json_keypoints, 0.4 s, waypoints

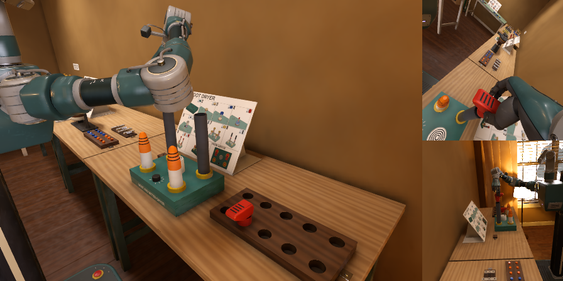R 464 -99 361, 0 0 -100, -1 100 0, 31, tips 15 23 124, 23 69 125, 6 69 125, -10 42 56, -22 41 51. Base. Camera 1 -892 498, 60 71 -37, 75 -66 -5
{"arm": {"points": [463.9, -99.0, 481.1, 464.1, -124.5, 361.1, 463.6, -73.7, 361.1], "thumb": [15.2, 23.0, 123.9], "index": [23.4, 69.0, 125.2], "middle": [6.0, 68.6, 125.5], "ring": [-9.9, 42.3, 56.0], "little": [-21.8, 41.5, 51.3]}, "base": [0.0, 0.0, 0.000]}

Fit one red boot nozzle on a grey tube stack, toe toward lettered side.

{"arm": {"points": [463.7, -96.3, 473.1, 463.9, -114.2, 353.1, 463.5, -78.4, 353.1], "thumb": [16.3, 41.9, 119.1], "index": [22.6, 60.6, 123.3], "middle": [5.7, 58.2, 122.1], "ring": [-10.0, 42.5, 55.6], "little": [-21.0, 40.5, 52.1]}, "base": [-0.1, 0.0, 0.000]}
